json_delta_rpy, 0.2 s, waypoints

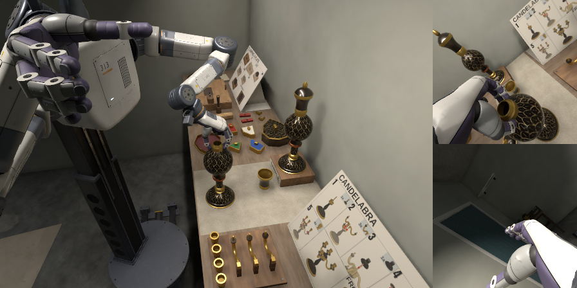R 492 -452 802, 100 -1 2, -1 -100 0, 96, tips 15 -12 123, 21 106 124, 4 106 125, -13 107 122, -28 104 102. L 427 54 279, 0 0 -100, -93 -36 0, 39, tips 16 -20 124, 23 -74 125, 6 -74 126, -10 -40 66, -21 -39 60. Base. Camera 665 -672 884, -25 75 -62, 96 28 -5

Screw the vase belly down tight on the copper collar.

{"right": {"position": {"x": -0.3, "y": 0.4, "z": 0.2}}, "left": {"position": {"x": -1.1, "y": 0.9, "z": 0.0}, "rotation": {"roll": 0.0, "pitch": 0.0, "yaw": -5.0}, "grip": 0.37, "thumb": {"thumb_x": -1.1, "thumb_y": -3.0, "thumb_z": 0.0}, "index": {"index_x": 0.0, "index_y": -1.0, "index_z": 0.0}, "middle": {"middle_x": 0.0, "middle_y": 0.0, "middle_z": -1.0}, "ring": {"ring_x": -0.1, "ring_y": 0.1, "ring_z": 0.0}, "little": {"little_x": -0.3, "little_y": 0.0, "little_z": -0.7}}, "base": {"forward": 0.0, "left": 0.1, "turn_left": 0.0}}
